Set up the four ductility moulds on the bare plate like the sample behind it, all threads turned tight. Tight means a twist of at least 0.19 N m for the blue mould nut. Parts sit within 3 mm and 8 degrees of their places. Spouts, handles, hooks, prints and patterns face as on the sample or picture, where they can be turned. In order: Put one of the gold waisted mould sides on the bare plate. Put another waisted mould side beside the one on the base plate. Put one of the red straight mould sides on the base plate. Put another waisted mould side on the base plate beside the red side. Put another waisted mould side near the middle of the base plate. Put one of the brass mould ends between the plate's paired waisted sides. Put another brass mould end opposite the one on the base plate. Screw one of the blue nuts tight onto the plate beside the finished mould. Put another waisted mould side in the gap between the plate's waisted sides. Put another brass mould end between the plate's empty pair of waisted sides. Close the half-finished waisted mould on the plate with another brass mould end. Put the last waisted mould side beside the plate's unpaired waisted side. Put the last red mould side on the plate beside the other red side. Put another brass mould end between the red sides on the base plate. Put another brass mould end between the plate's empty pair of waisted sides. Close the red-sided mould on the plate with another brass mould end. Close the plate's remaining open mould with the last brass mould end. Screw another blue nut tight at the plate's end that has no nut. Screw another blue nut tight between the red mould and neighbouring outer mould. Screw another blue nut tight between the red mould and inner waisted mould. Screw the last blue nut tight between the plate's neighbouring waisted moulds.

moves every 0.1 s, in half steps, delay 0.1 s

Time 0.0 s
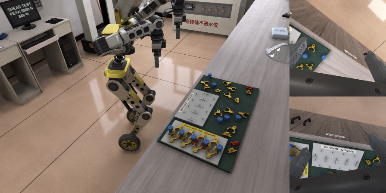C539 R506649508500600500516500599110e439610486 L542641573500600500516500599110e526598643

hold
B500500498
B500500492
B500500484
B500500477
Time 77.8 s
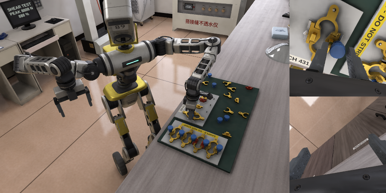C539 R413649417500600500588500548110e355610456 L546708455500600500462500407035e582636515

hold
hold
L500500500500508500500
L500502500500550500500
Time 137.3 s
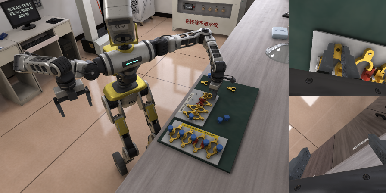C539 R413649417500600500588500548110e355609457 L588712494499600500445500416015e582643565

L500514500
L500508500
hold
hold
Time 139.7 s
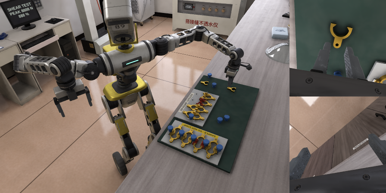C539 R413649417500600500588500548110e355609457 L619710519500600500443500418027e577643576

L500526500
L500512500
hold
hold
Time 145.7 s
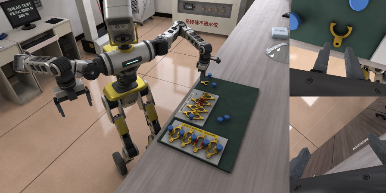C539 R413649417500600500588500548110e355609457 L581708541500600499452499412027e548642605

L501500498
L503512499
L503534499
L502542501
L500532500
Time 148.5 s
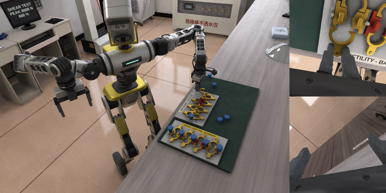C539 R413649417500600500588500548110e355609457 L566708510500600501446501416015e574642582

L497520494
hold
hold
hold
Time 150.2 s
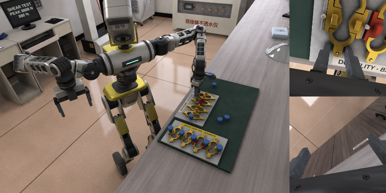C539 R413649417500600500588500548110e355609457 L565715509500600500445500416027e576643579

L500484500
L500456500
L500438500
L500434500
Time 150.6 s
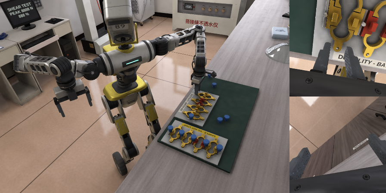C539 R413649417500600500588500548110e355609457 L565708509500600500445500416027e575642580

L500448500
hold
L500496500
hold
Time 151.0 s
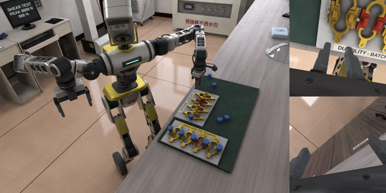C539 R413649417500600500588500548110e355609457 L565700509500600500445500417027e574642581

hold
B500500505
B500500518
B500500536
R503500499 L501502503e497506501 B500500550
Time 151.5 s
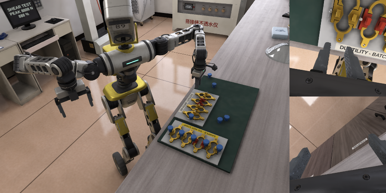C539 R415649416500600500587500550110e356609454 L566699511500600500447500415027e573642583

Le497506501 B500500555
B500500550
B500500538
B500500521
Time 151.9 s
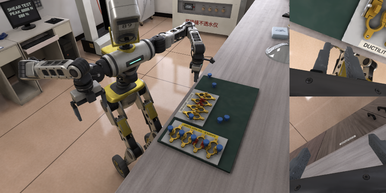C539 R433649411500600500578500563110e369609439 L566700529500600500461500408027e562643601

hold
R497500501 L499498497
hold
L500500500
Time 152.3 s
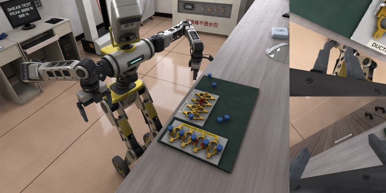C539 R437649410500600500575500566110e372609436 L566700533500600500464500407027e559643605

hold
hold
L504500502500496500513
L516504513500480500500
L530510525500460500500
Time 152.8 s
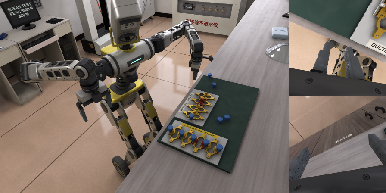C539 R437649410500600500576500566110e372609436 L566700533500600500465500406035e559643605

L550514538500434500500
L564516550500414500500
L570516555500408500500
L570516555500408500500e483502516
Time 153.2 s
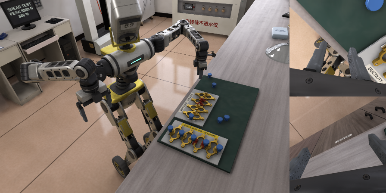C539 R437649410500600500575500566110e372609436 L577702541500600499512499401040e554642610

L570516555501408498500e490504510
L568516552503410499500e494504506
L554518543500428500500e502500501
L537516529500452500500e502500501
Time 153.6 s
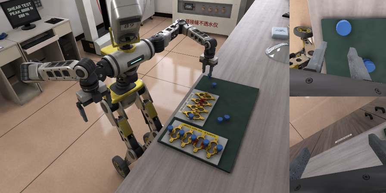C539 R437649410500600500575500566110e372610436 L592706553500600500574500433040e551643612

L518510514501476498500e502500501
L505502503e500500500
Le500500500
hold
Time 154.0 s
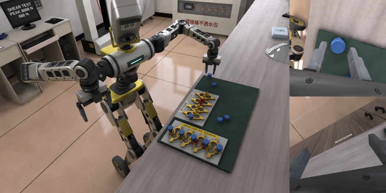C539 R437649410500600500575500566110e372609436 L597708557500600500587500452040e551643612

L500502500
L500512500
L500524500
L500522500
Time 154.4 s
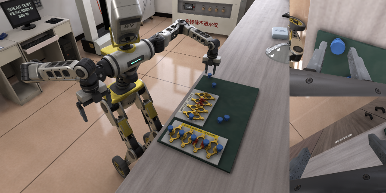C539 R437649410500600500575500566110e372610436 L597710557500600500587500451040e551643612

L500514500
L500508500
hold
hold
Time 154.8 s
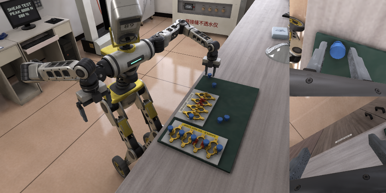C539 R437649410500600500575500566110e372610436 L597713557500600500587500451040e552643611

hold
L500498500500500500460
hold
L500500500
hold
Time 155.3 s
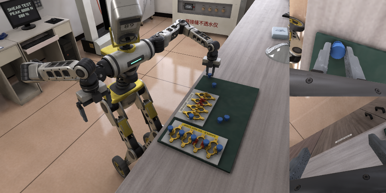C539 R437649410500600500575500566110e372609436 L597713557500600500587500451026e552643611

hold
hold
L500488500
L500468500
L496462486500498500500
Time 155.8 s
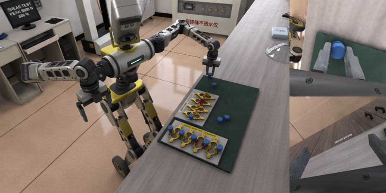C539 R437649410500600500575500566110e372609436 L597711557500600500587500451026e552643611

L487474464500496500500
L478484434500492500500
L469486409500488500500
L463488394500486500500
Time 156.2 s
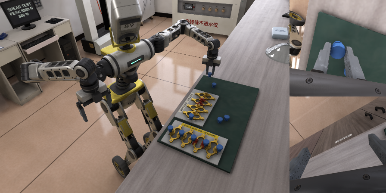C539 R437649410500600500575500566110e372609436 L594705546500600500590500455026e555642609

L462494392499486502500
L463498390499486502500
L462498389500486500500e561498415
L467498405500488500500e548494422
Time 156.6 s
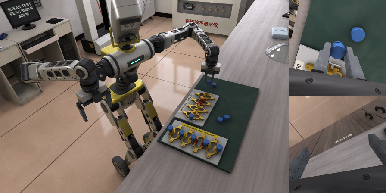C539 R437649410500600500575500566110e372609436 L585704522500600500594500465026e568643595

L478498434498492499500e531496442
L487502461497494501500e518500466
L494504481
L499504493
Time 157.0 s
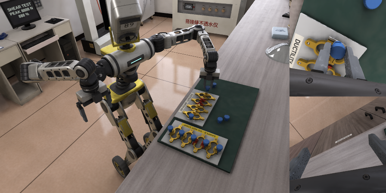C539 R437649410500600500575500566110e372609436 L581704509500600500596500471026e576643581

hold
hold
hold
L499506502
L499512502
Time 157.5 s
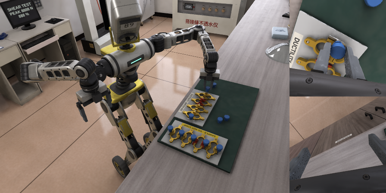C539 R437649410500600500575500566110e372609436 L581705508500600499596500471026e576643581

L502512501
L502510501
L500508500
L500506500501508498500
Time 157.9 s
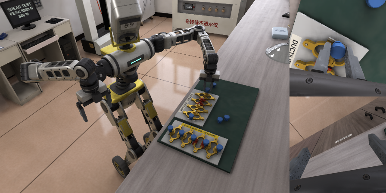C539 R437649410500600500575500566110e372609436 L581707509500600499596500471026e576643581

L500502500501550498500
L502500501500594500500
L502500501500612500500
L502500501500616500500
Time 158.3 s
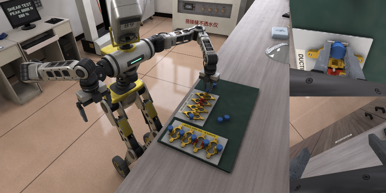C539 R437649410500600500575500566110e372609436 L581708509500600499571500430026e576644580

L500500500500616500500e502496496
L500500500501616498500
L500500500501616498500
L500500500500616500500
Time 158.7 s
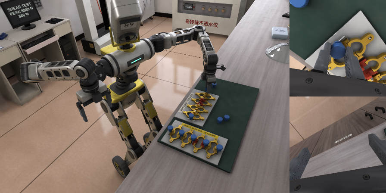C539 R437649410500600500576500566110e372609436 L581708508500600500490500400026e576643580

L500500500502618501500
L500500500500618500500e502496496
L500500500500616500500
L500500500500616500500
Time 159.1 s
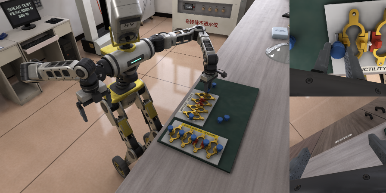C539 R437649410500600500575500566110e372609436 L581708508500600500416500446026e576643580

L500500500500616500500
L500500500500616500500
L500500500500618500500
L500500500500618500500e503494499
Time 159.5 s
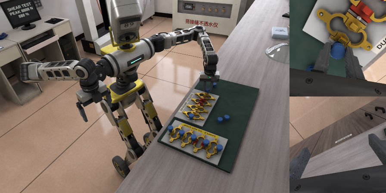C539 R437649410500600500575500566110e372609436 L581708508500600500405500531026e576644580

L500500500500616500500
L500500500500616500500
L500500500500616500500
L500500500500616500500
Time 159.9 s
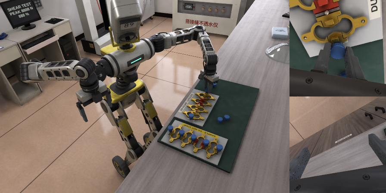C539 R437649410500600500575500566110e372609436 L581708508500600500465500593026e576643580

L499500502500618500500
L502500501500618500500e502494501
L502500501500616500500
L502500501500616500500
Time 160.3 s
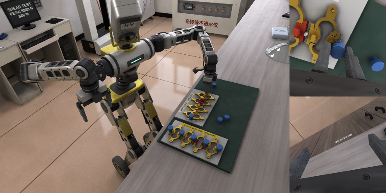C539 R437649410500600500576500566110e372609436 L581708509500600500551500586026e576643580

L502500501500616500500
L502500501500608500500
L500500500500568500500
L500500500500524500500
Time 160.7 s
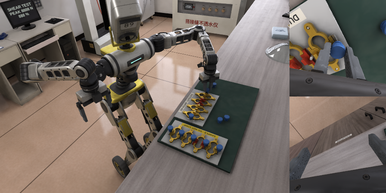C539 R437649410500600500575500566110e372609436 L581708509500600500597500522026e576643580

hold
hold
L500500500500484500510
L501500498500464500509
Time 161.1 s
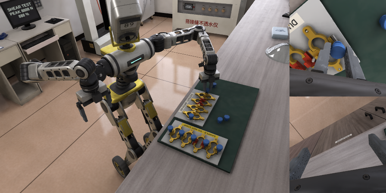C539 R437649410500600500575500566110e372609436 L581708509500600500598500519028e576643580

L501500498500430500500
Re502500501 L500500500500398500500e501494498
L499500502500386500500
L500498500500384500500
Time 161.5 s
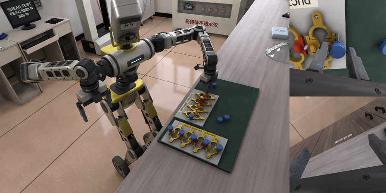C539 R437649410500600500575500566110e372609436 L581708509500600500570500572035e576643580

L500500500500384500500
L500502500500384500500
L500500500500384500500
L500500500500382500500e503496499
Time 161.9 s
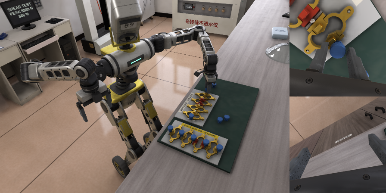C539 R437649410500600500575500566110e372609436 L581708509500600500488500599035e576643580

L500500500500382500500
L500500500500384500500
L500500500500384500500
L500500500500384500500
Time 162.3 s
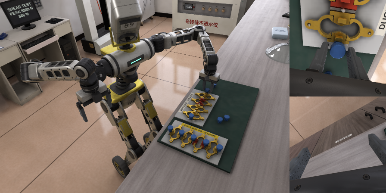C539 R437649410500600500575500566110e372609436 L581708509500600500415500553035e576643580

L499500502500384500500
L500500500501382498500e502496501
L500500500501382498500
L501500498500384500500
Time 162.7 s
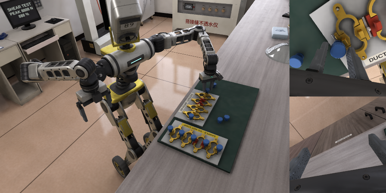C539 R437649410500600500575500566110e372609436 L581708509500600500406500467035e576643580

L500500500500384500500
L500500500500384500500
L500500500500384500500e502496501
L500500500500382500500
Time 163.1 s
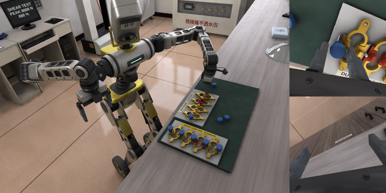C539 R437649410500600500575500566110e372609436 L581708509499600500466500406035e576644580

L500500500501382498500
L499500502501392498500
L500500500500434500500
hold
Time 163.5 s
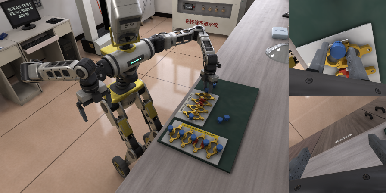C539 R437649410500600500575500566110e372609436 L581708509500600500546500411035e576644580

L500500500500496500500
hold
hold
L500500500500500500465
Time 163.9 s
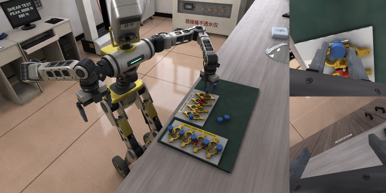C539 R437649410500600500575500566110e372609436 L581708509500600500550500413035e576644580

hold
hold
hold
L500500500500510500500
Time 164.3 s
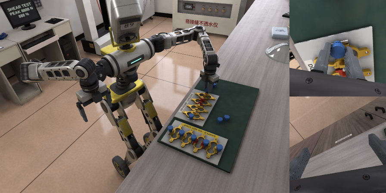C539 R437649410500600500575500566110e372609436 L581708509500600500550500413026e576644580

L500500500500550500500
L500500500500594500500
L500500500500612500500e501494498
L500500500500616500500
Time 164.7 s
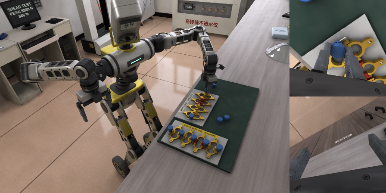C539 R437649410500600500575500566110e372609436 L581708508500600500504500400026e576644580

L500500500500616500500
L500500500500616500500
L500500500500618500500
L499500502500618500500
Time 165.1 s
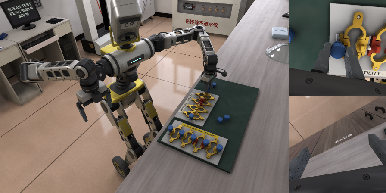C539 R437649410500600500575500566110e371609436 L581708508500600500425500434026e576643580

L499500502500616500500e503496499
L499500502502616501500
L502500501502616501500
L502500501500616500500
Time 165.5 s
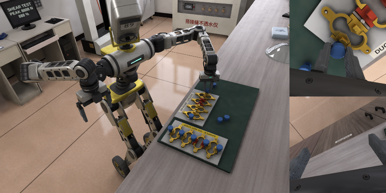C539 R437649410500600500575500566110e372609436 L581708508500600500402500518026e576643580

L502500501500618500500
L502500501500618500500e501496498
L502500501500616500500
L502500501500616500500
